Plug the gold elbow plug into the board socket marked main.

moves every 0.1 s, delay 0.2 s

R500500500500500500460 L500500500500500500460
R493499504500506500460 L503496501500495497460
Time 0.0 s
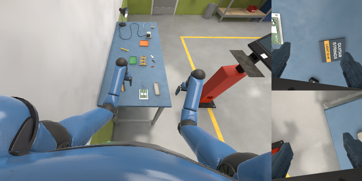C558 R592677351500600500401500515094e568642279 L476677377500600500401500515094e458639302

R483497512500515500460 L508491504500488492460
R473494520500525500460 L512486507499480488500
R465492527500532500460 L515482509498474484460
R461490530500536500460 L517479510496472481460
R461488530500537500460 L518478510493471480460
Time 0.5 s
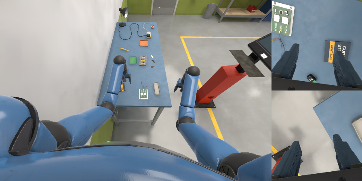C558 R583675358500600500409500542054e566640283 L480672379514599500401514492057e457638303

R461486530501537500460 L519478510491472481474
R461484530501537500460 L518478510490473481500
R461482529501538501460 L518477509488473480500
R461480530501538501472 L518477509486474480500
R460478530500537500500 L518477510484476480500
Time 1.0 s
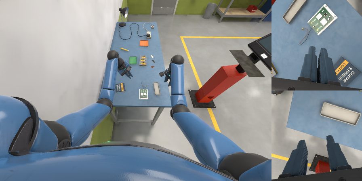C558 R561668375500600500458501591030e558631296 L490660385548588503431539440008e454635308

R460477530500537500500 L517477511482477480500
R461475530501537500500 L517476510480478480500
R461473530501537500500 L517476509479480480500
R466476525501532501500 L514479508482484482500
R475481518501524501500 L510484506486488487500
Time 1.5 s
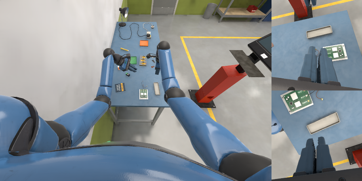C558 R537654393501600499535500594008e545609315 L501646391578563504485526405008e451632312

R486488511501515500500 L506490503491493492500
R495494504
L502499499
R501500500500500501500 L501500499500500500500
hold
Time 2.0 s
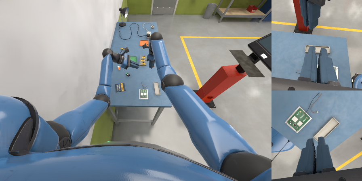C558 R530648399500600500557500582008e541598320 L504641393585552506499512401008e450631312

R500500500500500500500
hold
R500501499 L500501500
R500504499e500506500 L500505500e500504500
R500509499e500511500 L501509499e500510500
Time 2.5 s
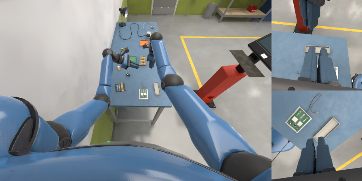C558 R530648399500600500557500582008e542598320 L504641393585552506499512401008e450632312

R500514500e500515500 L500514499e500515500
R500518501e500518500 L500518500e500518500
R500522500e500520500 L500522500e500520500
R500525500e500521500 L500524500e500520499
R500522500e500520500 L500522500e500520500
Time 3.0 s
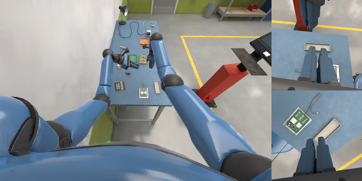C558 R530649399500600500557500582008e541597320 L504642393585552506499512401008e450631312

R500520499e500521500 L500520500e500520500
R500519499e500521500 L500519499e500520500
R500520499e500520500 L500520499e500520500
R500519500e500519500 L500519500e500519500
R500518500e500519500 L500518500e500519501
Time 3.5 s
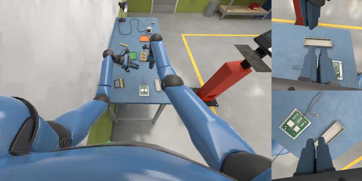C558 R530650399500600500557500582008e541597320 L504643393585552505499512401008e450631312

R500519500e500520500 L500519500e500520500
R500519500e500520500 L500519500e500520500
R500520500e500520500 L500520499e500520500
R500519499e500520500 L500519499e500520500
R500519499e500520500 L500519500e500519500
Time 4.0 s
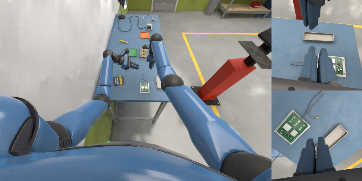C558 R530650399500600500557500582008e541597320 L504643393585552506499512401008e450631312

R500518500e500519500 L500518500e500519501
R500519500e500520500 L500519500e500520500
R500520500e500521500 L500519500e500520500
R500521499e500521500 L500520499e500520500
R500519499e500520500 L500520499e500520500
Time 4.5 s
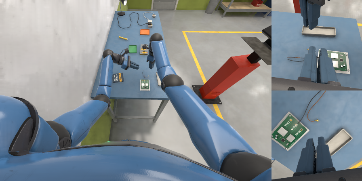C558 R530650399500600500557500582008e541597320 L504643393585552506499512401008e450631312

R500518500e500519500 L500519500e500520500
R500519500e500520500 L500519500e500520501
R500520500e500521500 L500519500e500520500
R500519500e500520500 L500519499e500520500
R500515500e500519500 L500516499e500519501
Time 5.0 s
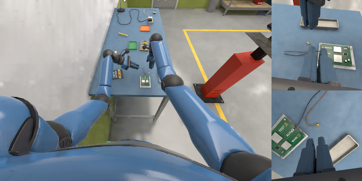C558 R530650399500600500557500582008e541597320 L504643393585552506499512401008e450631312

R500511499e500517500 L500512500e500516502
R500507499e500510500 L500506500e500509501
hold
R500500500
hold
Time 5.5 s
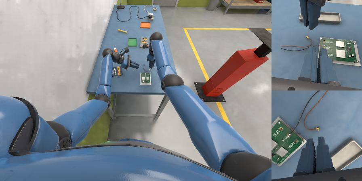C558 R530648399500600500557500582008e541598320 L504641393585552506499512401008e450631312

hold
R502508501500499500500
R504516502500498500500
R504519502
R502518501
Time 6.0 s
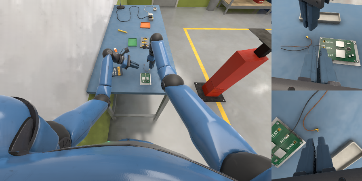C558 R530651399500600500556500583008e542598320 L504641393585552506499512401008e450632312

R500515500
R500510500
R500505500
hold
hold
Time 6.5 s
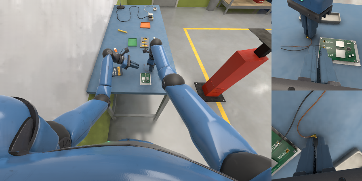C558 R531659400500600500556500583008e542597321 L504641393585552506499512401008e450632312

hold
R500501500500498500500
R500501500500497500492
R500501500
R500500500
hold
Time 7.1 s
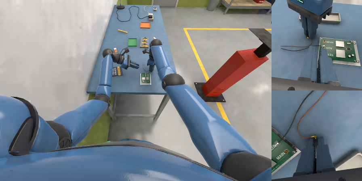C558 R531660400500600500554500584008e542597321 L504641393585552506499512401008e450632312

hold
hold
R500492500 L503499501495498502500
R500484499501500500500 L506498502490496504500
R500483500506498501500 L507497502490495505500
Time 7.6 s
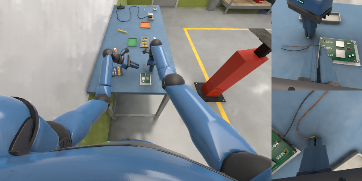C558 R531659400500600500553500585002e542597321 L504641393585553505499511401008e451631313

R500486500511496501500 L507497502490495505500
R500487499514495501500 L507495502490495505500
R499487499517494502500 L508494503488495505500
R499486499522493502500 L509494504485494506500
R500487499525492502500 L511493505484492507500
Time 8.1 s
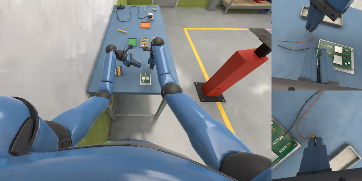C558 R531651400498599515549488586002e543610314 L507640394580560502507494400008e453627317

R500489498527491503500 L512493504483492508500
R499491497528490503500 L513494503482492508500
R498493497528490503500 L513496502482492508500
R498495498527491503500 L512500502484492508500
R498496499527492503500 L512503500485493507500
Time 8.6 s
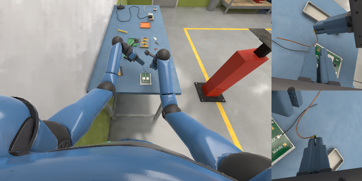C558 R530645399488581557537450578002e547633295 L514637396572569492524465410008e459617325

R499497500523493502500 L511505499489495505500
R499499500518494501500 L509505499
R499500500512496501500 L505505499
R500500500
hold
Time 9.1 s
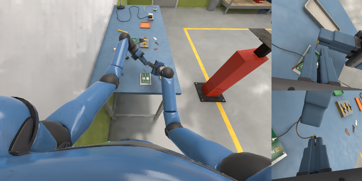C558 R529643398474549584530422555002e551645276 L520638397565574482537448423008e464608330

hold
hold
L503502499503498502500
L506505498505496504500
L507505498505497503500
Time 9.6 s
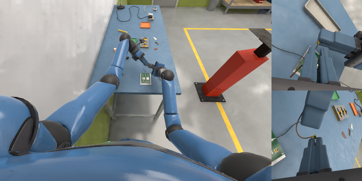C558 R529643398473545585530420552002e551646274 L520639396565574483538449422008e465609330

L506505498503498501500
L504505499
L503503499
L502501500
hold
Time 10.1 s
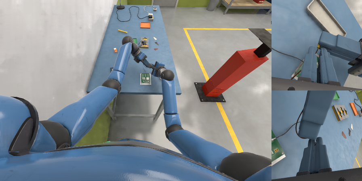C558 R529643398473545585530420552002e551646274 L523642396563577491543455421008e466614326

hold
L500499499500500500491
hold
hold
hold
hold
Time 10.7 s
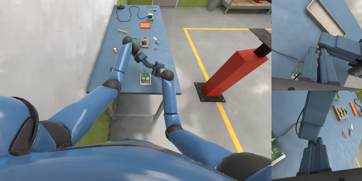C558 R529643398473545585530420552002e551646274 L524642396563577491543455421004e467614326

hold
R500500500500500500510
R500500500500500500507
hold
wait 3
R503497497 L500500500501502501500
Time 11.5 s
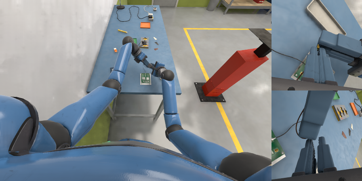C558 R530643398473545585530420552007e551646274 L524642396563577491543455421002e467614326

R510494491 L500500499502504502500
R516494490500499500500 L499500498505510505500
R520494495501498501500 L499501497510519509500
R522495500501496502500 L499502497513524512500
R524498503501494502500 L498502498513525512500
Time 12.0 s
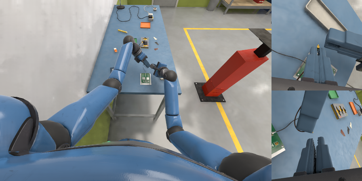C558 R534641396473545585529420552008e553646272 L524643395559580489538460416002e468612326

R524499506501492502500 L498502498513525512500
R523499507501491502500 L498502497513525513500
R521499507502492502500 L499502497513526513500
R519499507502492502500 L499502497513526512500
R517499506502492502500 L499502498514525512500
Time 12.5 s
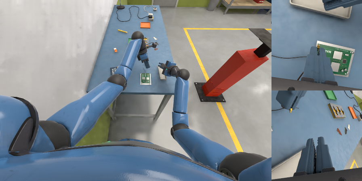C558 R546640398460542582526420554008e559645276 L523644394533594488499488401002e476606328

R514499506502492502500 L499502498514525512500
R509500506501492502500 L499502498513525512500
R506500505501492502500 L499503498513525512500
R502499504501491502500 L500503498513525512500
R499499503502492502500 L500504498513526513500
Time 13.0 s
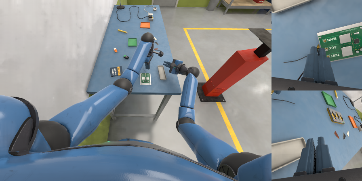C558 R555640401447537576521419554008e566640283 L522645393508600503452507413002e482610322

R495500501502492503500 L500504499514526513500
R491500500501492503500 L501504499514525512500
R488499499501492502500 L501504499513524511500
R486499498502492502500 L501504499512524511500
R485500498502492502500 L501505499511521510500
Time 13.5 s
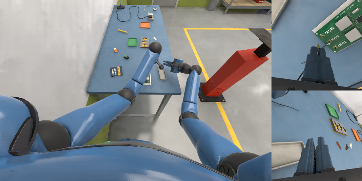C558 R553640403433532567516418555008e569636288 L522647392493595529415509449002e486620312

R485500498501493502500 L501506499509516508500
R484501498501493502500 L501506498505510505500
R484502498501493501500 L501507498502504502500
R488501499501495501500 L501506498
hold
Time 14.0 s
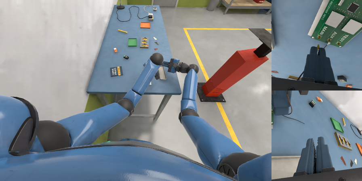C558 R545640402423527558512417555008e569634292 L523650392491587548402500482002e484629303

R499500500
hold
hold
L500501500500500501500
L500501501500500502500
L500501500
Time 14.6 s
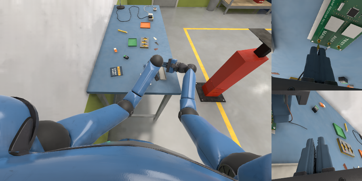C558 R542640402420526555510417554008e568633293 L523652391491587549402500483002e484630302

L500501500
L500502500
L500502500
L500504500
L500506500
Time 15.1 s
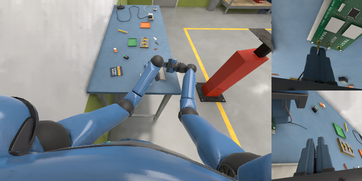C558 R542640402420526555510417554008e568633293 L523653391490587549402498483002e484630302

L500506500
L500507500
L500508500
L500508500
hold
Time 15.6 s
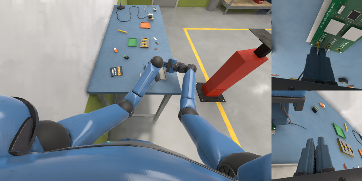C558 R542640402420526555510417554008e569633293 L523654392490586549402499483002e484630302

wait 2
L500504500
L500502500
L500501500
L500500500
hold
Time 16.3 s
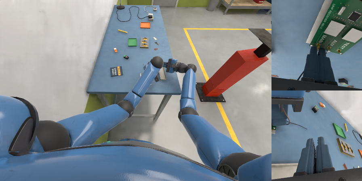C558 R542640402420526555510417554008e569633293 L523655391490586549402498483002e484630302

hold
hold
L500501500500500500510
L500501500500500500507
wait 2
R501499500 L500499499
R504493497 L501492497
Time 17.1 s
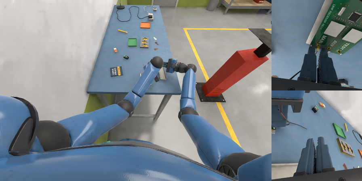C558 R542640402420526555510417554008e568633293 L523655391490587549402498483009e484630302

R509486495 L501483494
R513483494 L502474487
R514480493 L504469479
R513480493 L506466472
R512482494 L506466468
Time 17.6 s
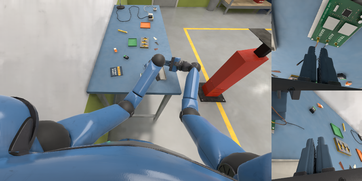C558 R546634400420526555510417554008e570633292 L524647387490587549402499483009e485630302

R509486495 L505472471
R506491496 L504480478
R504496498 L502490488
R501498500 L501497496
hold
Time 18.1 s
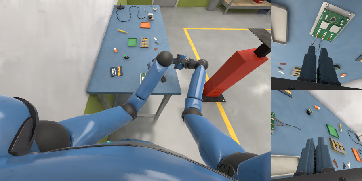C558 R551627397420526555510417554008e573633292 L527632373490586549401499483009e489630298

hold
hold
hold
hold
hold
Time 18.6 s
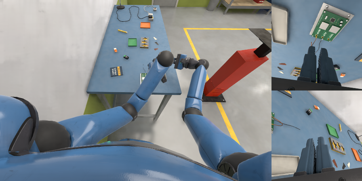C558 R552627397420526555510417554008e573632292 L527632373490587549402498483009e489630298

hold
hold
hold
hold
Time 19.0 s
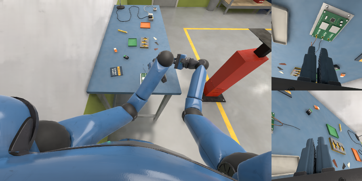C558 R552627397420526555510417554008e573632292 L527632373490587549402498483009e489630298

hold
R500500500
done
